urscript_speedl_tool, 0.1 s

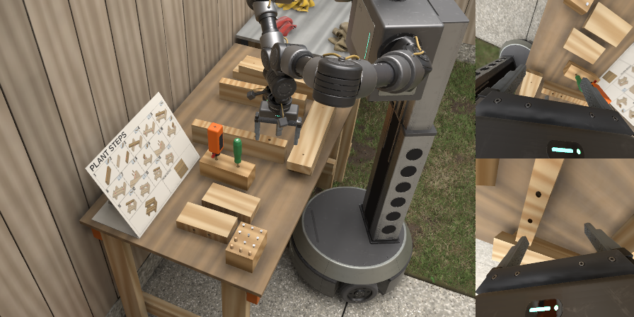R 130 1211 1432, 0 100 0, -31 0 95, 110. L 119 1028 1143, 0 100 0, -98 0 18, 107. Base. Camera 1338, 0 70 72, 100 0 0

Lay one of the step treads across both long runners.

speedl(in_tool([-0.159, -0.067, 0.010, 0.01, -0.03, -1.12]), a=5) # right
rq_move(0) # right
speedl(in_tool([0.000, 0.000, 0.000, 0.00, 0.00, 0.00]), a=5) # left
rq_move(7) # left
set_base([0.000, 0.000, 0.00])
